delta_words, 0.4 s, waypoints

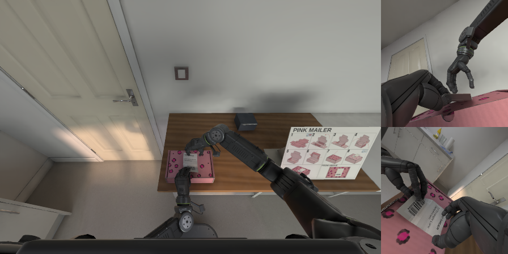R 20 595 331, -3 100 0, -99 -2 10, 45, tips 13 11 104, 18 68 105, 3 68 105, -11 69 102, -23 71 91. L -11 610 251, 20 37 91, 29 86 -42, 0, tips 14 -35 103, 17 -42 106, 4 -44 106, -10 -40 101, -23 -40 92. Base. Head 0 49. Camera 1569, 0 75 66, 100 0 0

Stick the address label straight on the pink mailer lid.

R left 21 down 24 away 1 tipaway 0 open 1t500500500i500500500m500499500r500501500l500500500 L left 1 down 1t505490496i499509496m500502499r500500500l500500500 B500500500
